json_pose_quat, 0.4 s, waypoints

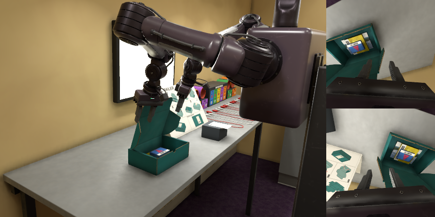R 519 -150 1151, 30 1 -96, -38 92 -11, 46. L 518 106 1151, 30 -1 -95, 37 92 10, 46. Base. Camera -176 902 1474, 58 -77 -25, -80 -61 3
{"right": {"position": [0.519, -0.150, 1.151], "rotation": [0.148, -0.198, 0.969, -0.025], "gripper": 0.046}, "left": {"position": [0.518, 0.106, 1.151], "rotation": [0.151, 0.194, 0.969, 0.023], "gripper": 0.046}, "base": [0.000, 0.000, 0.000]}

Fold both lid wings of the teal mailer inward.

{"right": {"position": [0.532, -0.157, 1.109], "rotation": [0.156, -0.274, 0.948, -0.038], "gripper": 0.024}, "left": {"position": [0.532, 0.114, 1.109], "rotation": [0.157, 0.264, 0.951, 0.035], "gripper": 0.024}}
